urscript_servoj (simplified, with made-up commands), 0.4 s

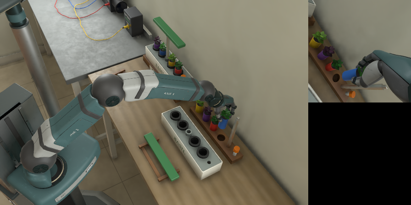R joints -55 44 73 23 -23, 470 588 175, 24 -6 -97, 29 96 1, 28, tips 16 25 125, 21 68 126, 4 68 125. Torso joints 666. Base. Camera 661 -203 1154, -37 54 -76, 82 57 0
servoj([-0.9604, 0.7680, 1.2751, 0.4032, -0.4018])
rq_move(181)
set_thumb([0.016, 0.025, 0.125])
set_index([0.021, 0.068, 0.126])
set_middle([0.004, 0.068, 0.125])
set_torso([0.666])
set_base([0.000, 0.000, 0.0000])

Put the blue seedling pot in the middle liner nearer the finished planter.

servoj([-1.0261, 0.5356, 1.5853, 0.3399, -0.3931])
rq_move(220)
set_thumb([0.016, 0.034, 0.123])
set_index([0.021, 0.063, 0.124])
set_middle([0.004, 0.065, 0.125])
set_base([0.000, 0.000, 0.0004])
